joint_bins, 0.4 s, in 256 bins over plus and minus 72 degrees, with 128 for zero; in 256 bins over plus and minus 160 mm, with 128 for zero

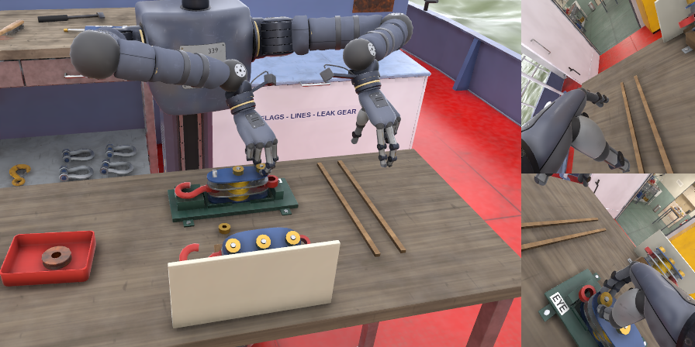R joints 109 14 -105 121 -118 73 -81, 424 54 92, 0 0 -100, 96 29 0, 17, tips 16 30 124, 24 62 126, 5 62 125, -10 40 60, -21 40 54. L joints 106 69 -98 122 65 -75 64, 511 291 143, 2 0 -100, -99 -13 -2, 96, tips 16 12 123, 24 -106 124, 7 -106 126, -10 -40 66, -21 -39 60. Torso joints 639. Base. Camera 1387 -341 734, -78 32 -54, 35 93 4

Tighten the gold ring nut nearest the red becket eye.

124 104 134 103 157 174 194 6 128 128 128 128 128 128 128 128 128 128 129 126 128 129 127 128 128 128 128 128 128 128 255 128 128 128 128 128 128 128 128 128 128 128 128 128 128 128 128 128 128 128
